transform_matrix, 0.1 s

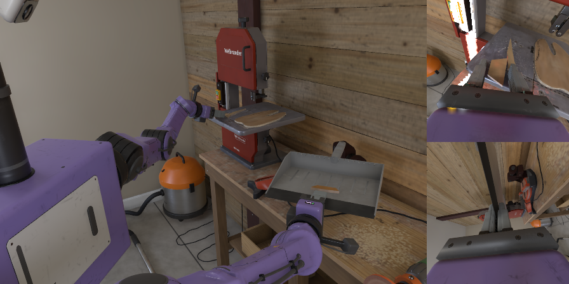R 506 381 271, 17 99 -2, -1 -1 -100, 8. L 59 1027 267, 42 83 -36, 89 -45 0, 49. Camera 518 -371 714, -31 88 -37, 95 30 -7
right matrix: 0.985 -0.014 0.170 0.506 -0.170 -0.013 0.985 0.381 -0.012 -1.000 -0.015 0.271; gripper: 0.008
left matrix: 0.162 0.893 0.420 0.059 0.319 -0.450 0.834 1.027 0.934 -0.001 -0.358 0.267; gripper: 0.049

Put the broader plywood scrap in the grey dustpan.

right matrix: 0.985 -0.013 0.170 0.506 -0.170 -0.004 0.985 0.381 -0.012 -1.000 -0.007 0.272; gripper: 0.001
left matrix: 0.161 0.893 0.420 0.059 0.320 -0.450 0.834 1.027 0.934 -0.001 -0.358 0.268; gripper: 0.047
